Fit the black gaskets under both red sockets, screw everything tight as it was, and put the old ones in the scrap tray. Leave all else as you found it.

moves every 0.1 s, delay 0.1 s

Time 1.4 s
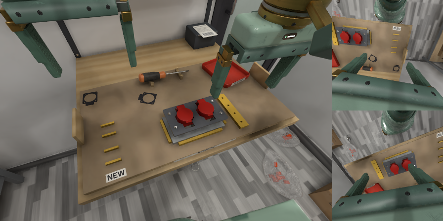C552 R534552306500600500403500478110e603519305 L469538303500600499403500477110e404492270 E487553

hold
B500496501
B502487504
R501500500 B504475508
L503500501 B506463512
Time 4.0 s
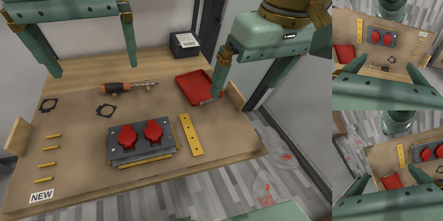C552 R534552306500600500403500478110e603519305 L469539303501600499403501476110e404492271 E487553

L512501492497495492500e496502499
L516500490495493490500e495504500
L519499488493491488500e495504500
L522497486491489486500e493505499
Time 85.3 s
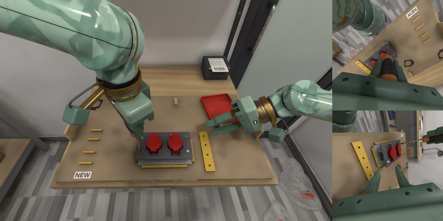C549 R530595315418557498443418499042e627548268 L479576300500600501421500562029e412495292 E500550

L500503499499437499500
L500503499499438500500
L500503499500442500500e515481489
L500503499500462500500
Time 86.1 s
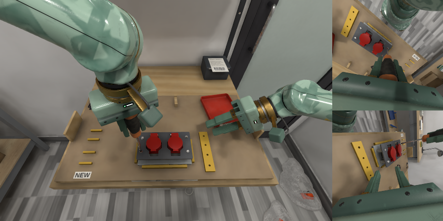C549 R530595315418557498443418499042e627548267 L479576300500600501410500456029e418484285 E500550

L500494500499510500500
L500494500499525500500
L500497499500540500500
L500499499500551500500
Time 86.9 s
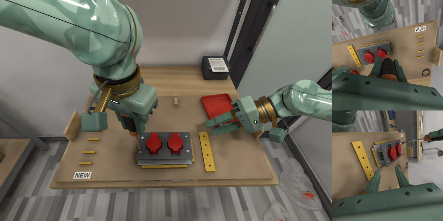C549 R530595315418557498443418499042e627548267 L479574300501600500420501560029e409499293 E500550

L500500499500561501500
L500500500500560500500
L500500500500561500500
L500500499500561500500
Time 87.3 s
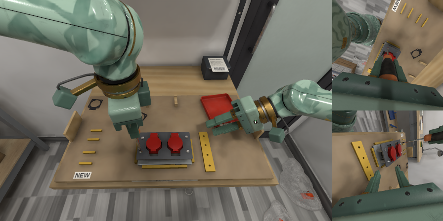C549 R530595315418557498443418499042e627548267 L479574300501600500497500600029e407510297 E500550

L500500499500560500500
L500499499500561500500
L500499500500561500500
L500500499500561501500e502526507
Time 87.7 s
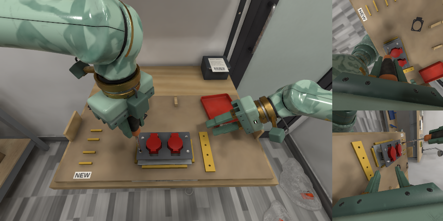C549 R530595315418557498443418499042e627548267 L479574300501600499568500573029e406517299 E500550

L500500499500561501500
L500500499500560500500
L500500499500560500500
L500500499500561500500e506526504
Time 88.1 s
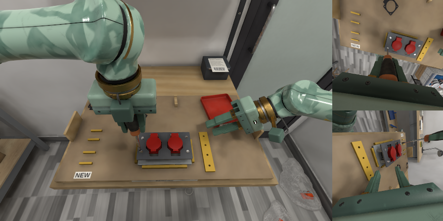C549 R530595315418557498443418499042e627548267 L479574300500600499600500493029e407528302 E500550

L500500500500562500500
L500501500499561500500
L500502499500556500500
L500505499500536500500
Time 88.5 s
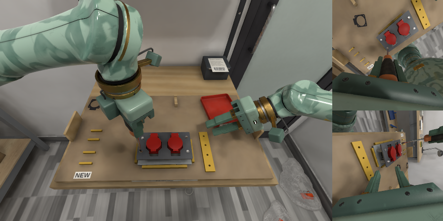C549 R530595315418557498443418499042e627548267 L479574300500600499548499412029e410541303 E500550

L500506499500510500500
L500505499500479500500
L500503499500455500500
L500503499499443500500e494481499
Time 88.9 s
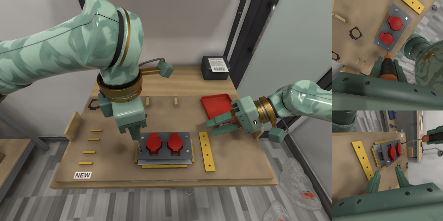C549 R530595315418557498443418499042e627548267 L479576300500600500540500408029e410542303 E500550

L500503499499438500500
L500503499499438500500
L500503499499437500500
L500503499499437500500e496477496
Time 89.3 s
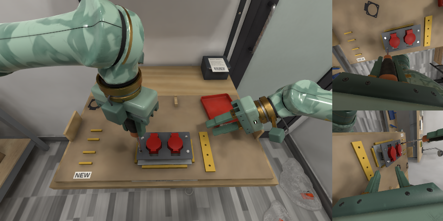C549 R530595315418557498443418499042e627548267 L479575300500600500598500480029e407528302 E500550

L500503499499437500500
L500503499499437500500
L500503499499438500500
L500503499499438500500e501480496
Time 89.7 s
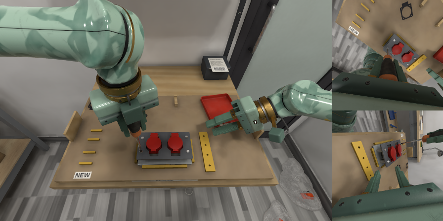C549 R530595315418557498443418499042e627548267 L479575300501600500583500555029e406521301 E500550

L500503499499437500500
L500503499499437500500
L499503499500437499500
L499503499500438499500
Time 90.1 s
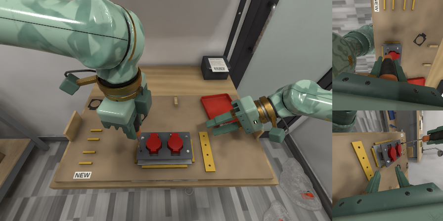C549 R530595315418557498443418499042e627548267 L479575300500600500498500600029e407508297 E500550

L500503499499438500500
L500503500499438500500
L500503499500437500500
L499503499500437499500
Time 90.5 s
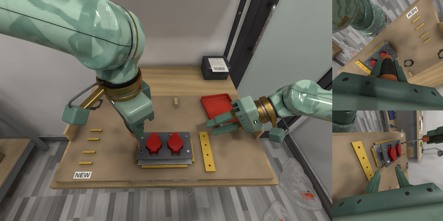C549 R530595315418557498443418499042e627548267 L479575300500600500421500561029e411497292 E500550

L499503499500438499500
L500503500499438499500
L500503500500441500500
L500503499500461500500
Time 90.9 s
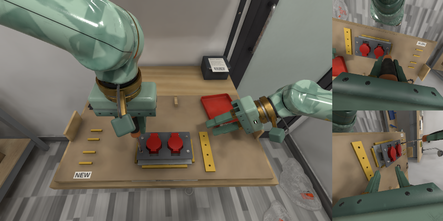C549 R530595315418557498443418499042e627548267 L479575300500600501401500489029e415489288 E500550

hold
hold
hold
L500498500499487499500
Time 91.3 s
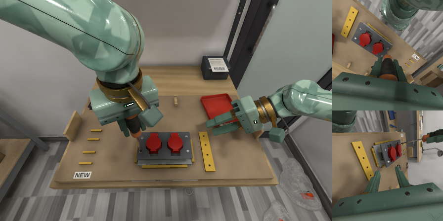C549 R530595315418557498443418499042e627548267 L479575300499600501410500457029e418485286 E500550

L500493500499481499500e499496496
L502488500500506500500e490508504
L503487499500538500500
L505490500500554500500
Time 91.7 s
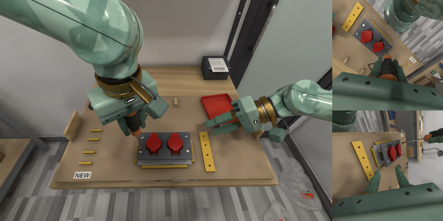C549 R530595315418557498443418499042e627548267 L479573300500600500413500451029e416485286 E500550

L508494501500557500500
L511496500500557500500
L513497500500557500500
L515497500500558500500
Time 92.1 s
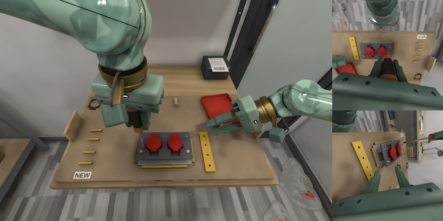C549 R530595315418557498443418499042e627548267 L482570300500600500405500530029e413494292 E500550

L516498500500558500500
L518499499500558500500
L519499499500558500500
L520499500500558500500
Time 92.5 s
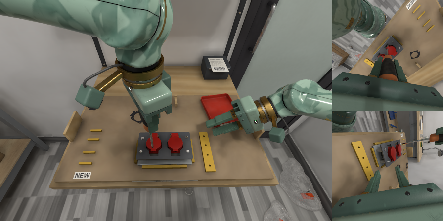C549 R530595315418557498443418499042e627548267 L490569300501600500469501595029e419507300 E500550

L520499500500557500500
L520499499500557500500
L520500499501557500500
L520500500501558500500
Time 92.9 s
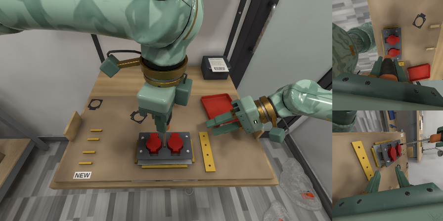C549 R530595315418557498443418499042e627548267 L498568300500600499541501591029e425514304 E500550

L519500500500558500500
L518501499500558500500
L517502499500558500500e521530505
L516502499500558500500e522530503
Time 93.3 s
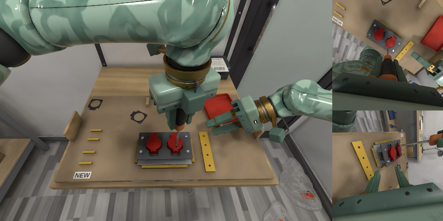C549 R530595315418557498443418499042e627548267 L507569300500600499598500519029e437528308 E500550

L514502499500557500500e520527501
L511502500500557500500e515518500
L509504500500558500500e511510499
L506507499500558500500e507509499
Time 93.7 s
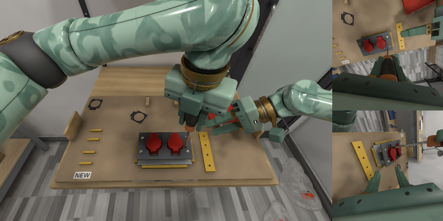C549 R530595315418557498443418499042e627548267 L512570300500600499585500447029e443535308 E500550

L504510499500554500500e505510499
L501508499500534500500e501507500
L500502500500513500500e500501500
hold
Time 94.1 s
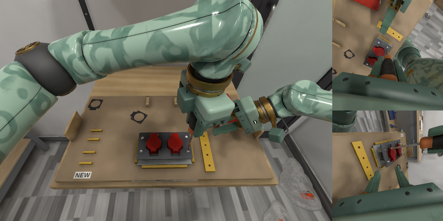C549 R530595315418557498443418499042e627548267 L514574300499600500528500404029e445539308 E500550

hold
L500503499
L501506499
L501508499
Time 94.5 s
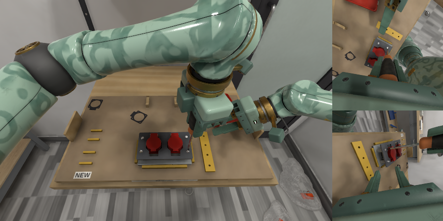C549 R530595315418557498443418499042e627548267 L514574300499600500528500404029e445540308 E500550

L500508500500496500500
L499505499500477500500
L500504499500455499500
L500504500500443499500e494481501
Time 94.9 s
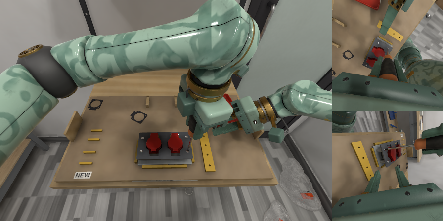C549 R530595315418557498443418499042e627548268 L514576301500600500548500412029e444537309 E500550

L500504500499439500500e495479500
L500504500499438500500e496477499
L500504499500438500500
L500504499500438500500
